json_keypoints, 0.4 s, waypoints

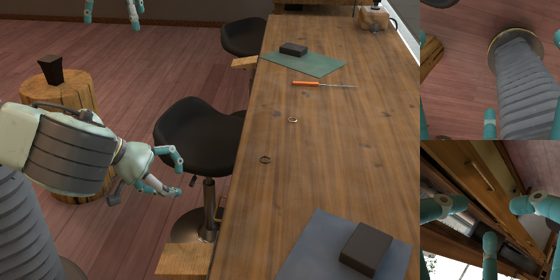R 476 -338 108, 66 -30 -69, 27 95 -16, 50, tips 0 -35 137, 28 16 133, -28 16 133. L 531 -19 399, 0 0 -100, 0 -100 0, 142, tips 0 82 147, 71 -41 147, -71 -41 147. Camera 190 -926 670, 45 69 -56, 83 -56 -2
{"right": {"points": [397.1, -302.1, 190.8, 466.9, -371.3, 113.7, 485.7, -305.2, 102.7], "thumb": [0.0, -34.7, 136.8], "index": [27.6, 16.0, 133.2], "middle": [-27.6, 16.0, 133.2]}, "left": {"points": [531.0, -18.8, 519.3, 531.0, -99.6, 399.2, 530.8, 62.5, 399.5], "thumb": [0.0, 82.0, 146.6], "index": [71.1, -41.1, 146.5], "middle": [-71.1, -41.0, 146.5]}}

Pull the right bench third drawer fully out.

{"right": {"points": [488.4, -298.4, 122.9, 530.6, -396.2, 58.3, 562.1, -342.7, 32.7], "thumb": [0.0, -31.6, 132.4], "index": [27.2, 15.7, 132.2], "middle": [-27.2, 15.7, 132.2]}, "left": {"points": [530.9, -18.9, 519.4, 530.8, -99.8, 399.3, 530.6, 62.3, 399.5]}}
